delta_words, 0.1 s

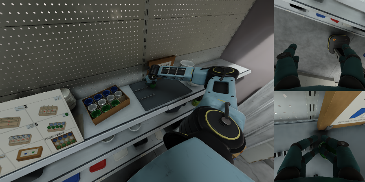R 110 477 620, 0 81 59, 95 -18 25, 6, tips 18 -11 131, 19 11 131, -19 7 129, -19 -7 129. L -521 419 -162, 0 100 0, 74 0 67, 112, tips 19 66 131, 19 -66 131, -19 -66 131, -19 66 131. Base. Head -42 43. Camera 543, 0 69 73, 100 0 0

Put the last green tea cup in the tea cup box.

R left 1 up 19 open 1t500500500i500500500m500486492r500515491 B500500500
